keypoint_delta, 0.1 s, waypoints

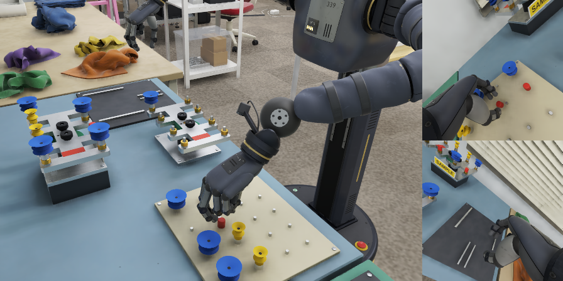R -213 365 1188, 1 100 0, -87 0 -49, 37, tips 15 21 124, 24 72 125, 6 73 125, -10 40 66, -21 39 59. L 27 505 562, 0 100 0, 91 0 42, 26, tips 15 -26 124, 24 -67 125, 7 -68 126, -10 -40 66, -21 -39 59. Base. Camera 547, 0 52 85, 100 -1 0

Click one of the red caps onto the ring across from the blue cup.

R500500499503501502496501498t500500500i500500500m500500501r500500500l499500500 L500517500504501502496500498t500500500i500499500m500500500r500499499l500500500 B500500500
